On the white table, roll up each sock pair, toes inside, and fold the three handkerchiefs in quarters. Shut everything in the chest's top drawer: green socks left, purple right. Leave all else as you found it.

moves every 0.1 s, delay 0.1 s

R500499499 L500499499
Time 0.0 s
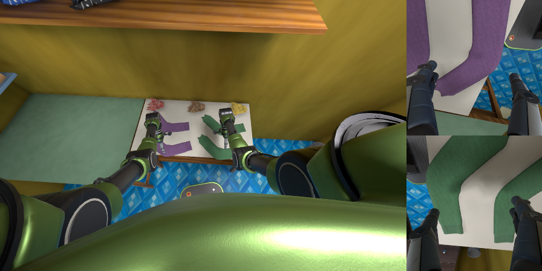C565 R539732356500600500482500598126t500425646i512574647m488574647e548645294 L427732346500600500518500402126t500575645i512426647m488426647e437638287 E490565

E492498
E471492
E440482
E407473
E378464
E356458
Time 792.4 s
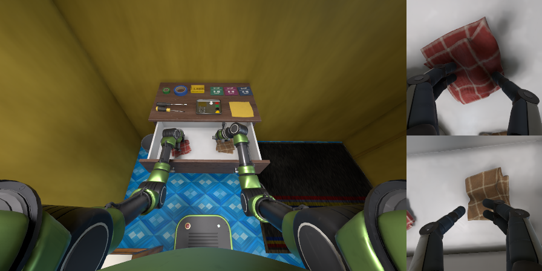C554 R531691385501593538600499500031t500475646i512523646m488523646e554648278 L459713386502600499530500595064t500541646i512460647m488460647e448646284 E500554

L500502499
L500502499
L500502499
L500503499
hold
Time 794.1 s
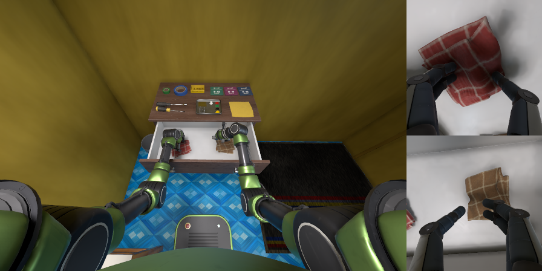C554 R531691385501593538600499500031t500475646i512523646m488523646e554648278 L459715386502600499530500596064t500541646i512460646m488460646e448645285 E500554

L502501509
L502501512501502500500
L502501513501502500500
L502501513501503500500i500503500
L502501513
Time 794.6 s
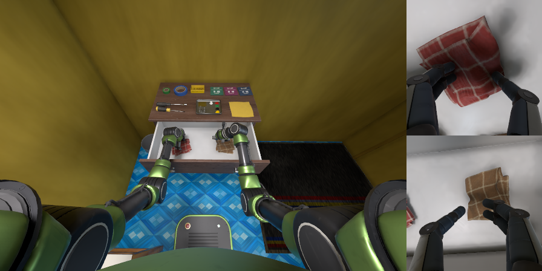C554 R531691385501593538600499500031t500475646i512523646m488523646e554648278 L460715391501600499531500595065t500541646i512457647m488460646e449643290 E500554

L502501513500503500500i500504500
L502501513i500504500
L502501513501502499500i500504500
L502501512501502499500i500504500
L502500510i500504500
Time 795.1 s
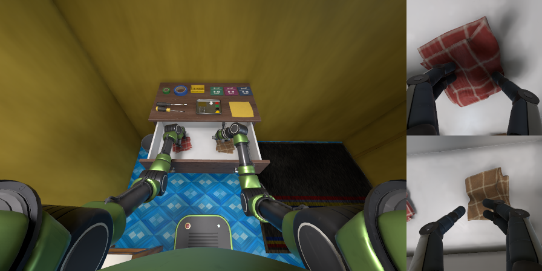C554 R531691385501593538600499500031t500475646i512523646m488523646e554648278 L460715396501600499535501594064t500541646i512459647m488460646e449639296 E500554

L501501508501502500500
L501501505
hold
hold
hold
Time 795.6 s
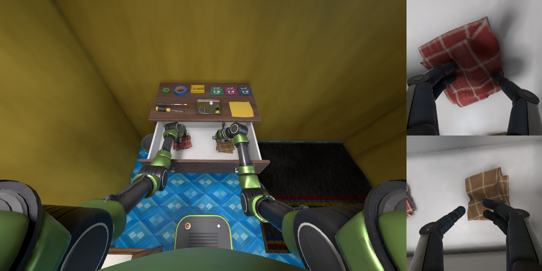C554 R531691385501593538600499500031t500475646i512523646m488523646e554648278 L461715399501600499536500593064t500541646i512460646m488460646e449637299 E500554

hold
R500497499 L500495499
R501494498 L500488498
R502490496501500500500 L500478497501503501500
R503486493502500500500 L499469494502506503500i500499500
R505482491503500500500 L499465490504511506500i500498500
R506479490504499500500 L497464485506515508500
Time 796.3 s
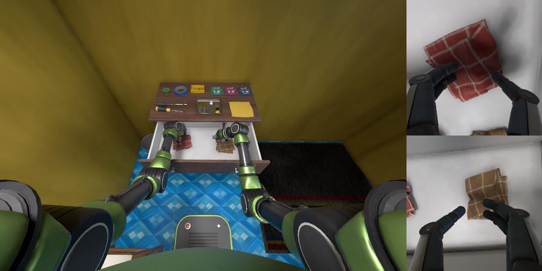C554 R532688384501592539600499500031t500475646i512523646m488523646e555649276 L461708398499600501540500592063t500541646i512462647m488460646e449640294 E500554

R507479489505499500500 L496464481507519510500
R508479488505499501500 L494466478507520511500i500499500
R509480489505499501500 L493468476507520511500
R509481489505499501500 L493469476507520511500
R509482489505499500500 L493470477508520509500
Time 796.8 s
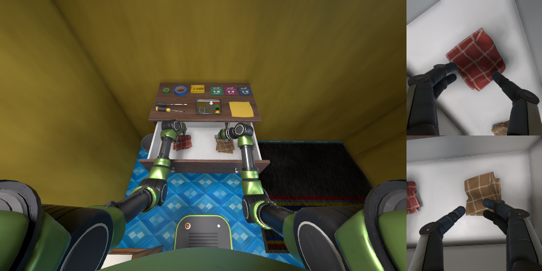C554 R535680380499589545600500501031t500475646i512523646m488523646e556650271 L459695391487598512562498579064t500541646i512461647m488460646e449646282 E500554

R508483489505500500500 L492470479509521508500
R508484490505500500500 L492472480510521506500
R508485491505500500500 L491472480511521506500
R509486491505500500500 L492473480511520505500
R509486491505500500500 L492473480511520505500
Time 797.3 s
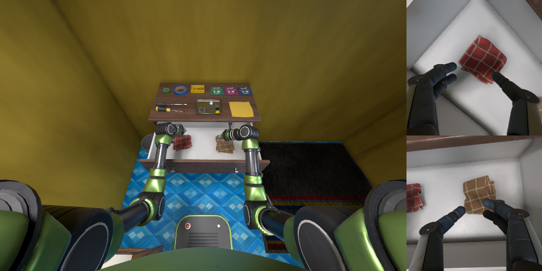C554 R538674377499586551600500501031t500475646i512523646m488523646e557652266 L455683383483594530582497557064t500541646i512460647m488460646e447650270 E500554

R509486491505500500500 L491474481511520505500
R509487491505500500500 L491475481511521505500
R509488491505500500500 L490476481511521505500
R509488491505500500500 L490477482511521505500
R508490492505500500500 L490478483511520505500
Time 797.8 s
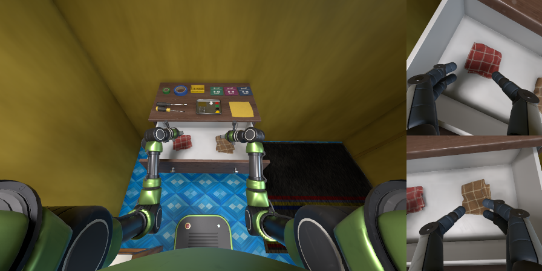C554 R542668374499582557600500501031t500475646i512523646m488523646e557653261 L452672375489586550596496528064t500541646i512460647m488460646e445652261 E500554

R508490493505500499500 L491480484510519505500
R507492494504500500500 L492484486508516504500
R505494495503500500500 L494488489506512503500
R503497497
L498496497502503501500
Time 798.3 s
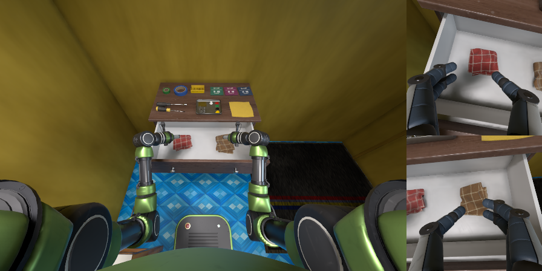C554 R545665372499579561600500502031t500475646i512523646m488523646e558653258 L449666371496579561600499507064t500541646i512460647m488460646e445653256 E500554

R501499499
hold
hold
hold
B497500503
B489500512
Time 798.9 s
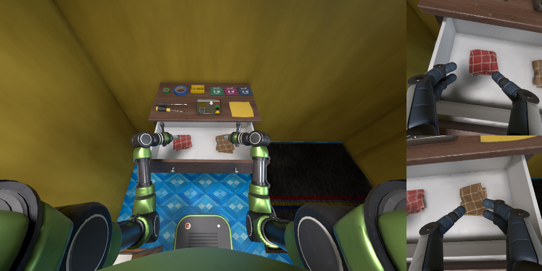C554 R545665372499579561600500501031t500475646i512523646m488523646e557653257 L449665371496579561600500506064t500541646i512460647m488460646e445653256 E500554

B477499525
B464498538
B452498549
L500497494 B444497558
B438496566
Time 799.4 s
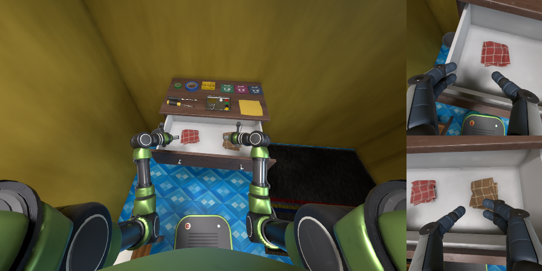C554 R545665370499579561600500502031t500475646i512523646m488523646e557653253 L449665369496579561600500507064t500541646i512460647m488460646e444653249 E500554

B435495570
B433495571
B435495570
B438495566
B445496559
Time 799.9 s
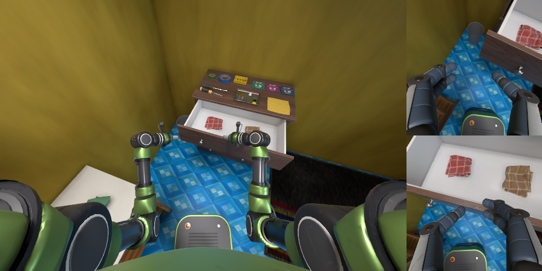C554 R545665372499579561600500501031t500475646i512523646m488523646e558653258 L449665371496579561600500506064t500541646i512460647m488460646e445653256 E500554

B453497550
B464498540
B475499527
B488500513
B496502506
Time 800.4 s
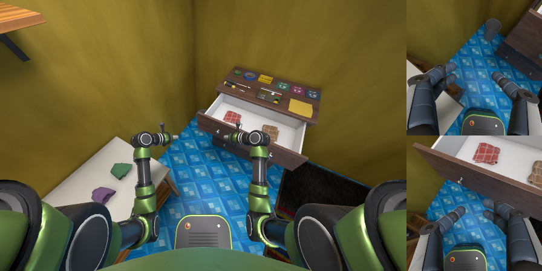C554 R545665373499579562600500501031t500475646i512523646m488523646e558653260 L449665372496579562600500506064t500541646i512460647m488460646e445653258 E500554

B496504510
B491508520
B486512530
B482515539
B478518547
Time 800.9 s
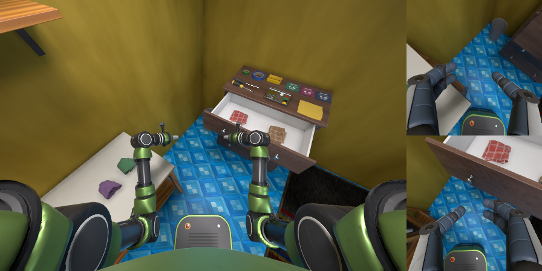C554 R545665371499579561600500502031t500475646i512523646m488523646e557653256 L448665370496579561600500507064t500541646i512460647m488460646e444653254 E500554

B474521555
B471524562
B469525569
B466527574
B464528579
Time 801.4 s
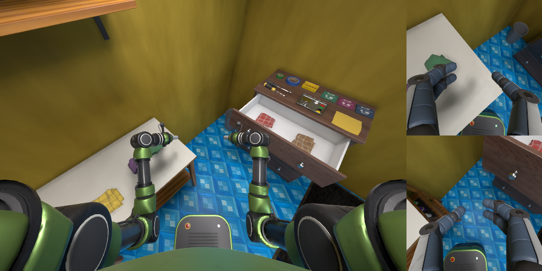C554 R545665371499579561600500501031t500475646i512523646m488523646e555653257 L449666370496579561600500506064t500541646i512460647m488460646e442653251 E500554

B462530581
B461530583
B461530584
B461530584
B462530582
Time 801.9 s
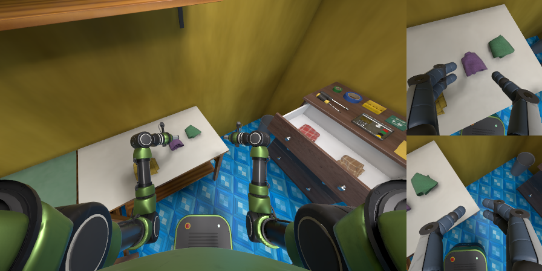C554 R545665372499579561600500501031t500475646i512523646m488523646e558653257 L449665370496579561600500506064t500541646i512460647m488460646e445653255 E500554

B463529579
B465527575
B467526570
B471524565
B474521558
